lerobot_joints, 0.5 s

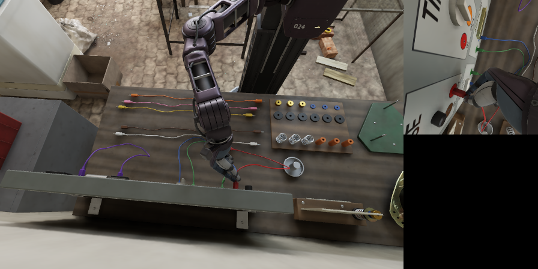R joints 87 46 -79 65 91 -66 135, 671 -244 215, 57 71 -41, 0 -50 -86, 0, tips 11 33 105, 13 47 106, 5 38 54, -8 35 49, -19 35 44. Torso joints 686. Base. Camera 751 -313 739, -36 -6 -93, -9 100 -3
{"j1.pos": 87.3, "j2.pos": 46.4, "j3.pos": -79.2, "j4.pos": 65.4, "j5.pos": 91.0, "j6.pos": -66.1, "j7.pos": 134.6, "grip.pos": 0, "thumb_x.pos": 11.0, "thumb_y.pos": 32.8, "thumb_z.pos": 104.8, "index_x.pos": 13.4, "index_y.pos": 46.7, "index_z.pos": 106.3, "middle_x.pos": 5.1, "middle_y.pos": 37.6, "middle_z.pos": 54.1, "ring_x.pos": -8.1, "ring_y.pos": 34.7, "ring_z.pos": 48.5, "little_x.pos": -18.5, "little_y.pos": 34.7, "little_z.pos": 43.5, "t1.pos": 686.0, "forward.pos": 0.0, "left.pos": 0.0, "turn_left.pos": 0.0}

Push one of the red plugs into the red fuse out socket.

{"j1.pos": 88.2, "j2.pos": 50.2, "j3.pos": -80.1, "j4.pos": 69.1, "j5.pos": 92.4, "j6.pos": -66.5, "j7.pos": 134.6, "grip.pos": 13, "thumb_x.pos": 12.7, "thumb_y.pos": 22.9, "thumb_z.pos": 104.3, "index_x.pos": 12.5, "index_y.pos": 56.6, "index_z.pos": 105.7, "middle_x.pos": 5.2, "middle_y.pos": 35.1, "middle_z.pos": 60.3, "ring_x.pos": -8.1, "ring_y.pos": 34.0, "ring_z.pos": 52.1, "little_x.pos": -17.5, "little_y.pos": 32.7, "little_z.pos": 47.6, "t1.pos": 687.6, "forward.pos": -0.3, "left.pos": 0.0, "turn_left.pos": -0.1}
